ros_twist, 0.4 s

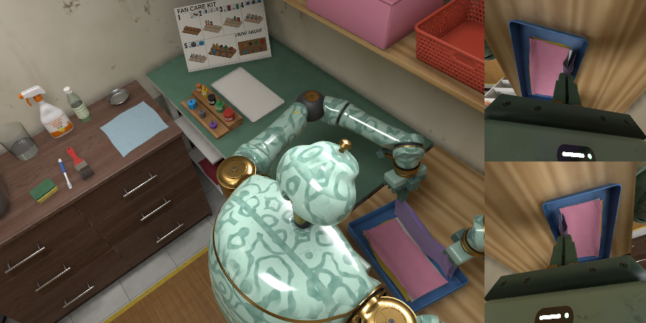R 423 -218 165, 3 14 -99, -97 23 0, 2. L 475 -3 167, -3 -15 -99, 97 -23 0, 2. Base. Camera -178 -304 1237, 28 55 -79, 79 -60 -14

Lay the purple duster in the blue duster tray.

right_twist: {linear: {x: -0.064, y: 0.014, z: -0.085}, angular: {x: 0.00, y: 0.00, z: 0.00}}
right_gripper: {position: 0.000}
left_twist: {linear: {x: -0.061, y: 0.013, z: -0.089}, angular: {x: 0.00, y: 0.00, z: 0.00}}
left_gripper: {position: 0.002}
cmd_vel: {linear: {x: 0.000, y: 0.000}, angular: {z: 0.000}}
